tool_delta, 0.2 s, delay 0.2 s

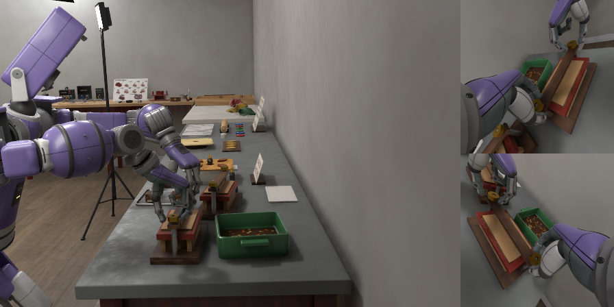R -149 369 1068, 0 100 -1, 91 1 41, 33, tips 14 23 124, 24 70 125, 6 71 125, -10 40 65. L -141 370 1274, -1 100 0, -80 -1 60, 34, tips 15 -22 124, 24 -70 125, 7 -71 126, -10 -40 65. Base. Camera 490, -1 20 98, 100 3 0

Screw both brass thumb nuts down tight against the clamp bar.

R500500500499500420489t501506500i500495500m500494500r500500501 L500499500500500420491t500495500i500505500m500501499r500500502 B500500500
